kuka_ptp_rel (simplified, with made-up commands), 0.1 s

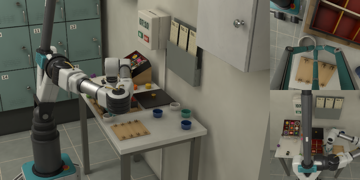R joints 94 73 -78 140 -89 95 -98, 339 -226 28, 0 0 -100, 96 -27 0, 0, tips 0 -6 198, 3 4 198, -1 4 197. Torso joints 189. Base. Camera -356 -1931 1047, 40 81 -43, 90 -44 0

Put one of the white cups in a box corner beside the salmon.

PTP_REL {A1 1.58, A2 -0.75, A3 1.44, A4 -0.48, A5 2.54, A6 1.62, A7 1.26}
GRIP(9.5)
